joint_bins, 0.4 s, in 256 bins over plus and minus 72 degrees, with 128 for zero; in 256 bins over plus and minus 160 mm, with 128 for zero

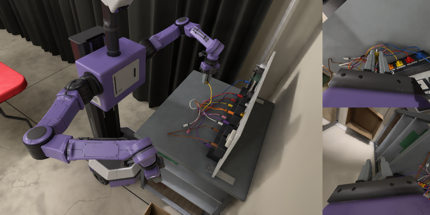R joints 105 67 82 101 -51 -94 16, 543 -296 932, 20 21 -96, -72 70 0, 27. L joints 145 70 48 112 -35 -110 34, 449 330 973, 4 -3 -100, 61 79 0, 12. Torso joints 650. Base. Camera 700 -607 1674, -34 61 -72, 82 56 8

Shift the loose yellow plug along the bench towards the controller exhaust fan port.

128 128 128 128 128 128 128 75 122 141 119 135 110 128 116 1 128 128 128 128
